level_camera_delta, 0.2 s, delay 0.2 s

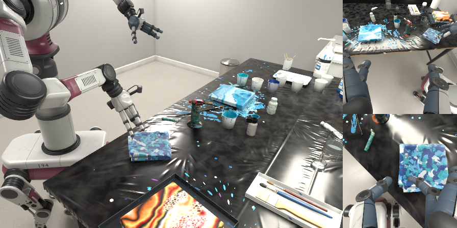R -127 545 856, 49 87 8, 17 0 -99, 35, tips 0 -27 145, 23 103 129, 0 26 146, -23 102 129. L -129 337 1354, 53 61 -59, -74 0 -67, 126, tips 0 76 145, 23 -103 129, 0 -74 147, -23 -103 129. Camera 1396, 1 51 86, 100 -3 0

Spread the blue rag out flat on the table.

R502527498502510508499t500500500i500500500m500500500r500500500 L500500500t500500500i500501500r500501500
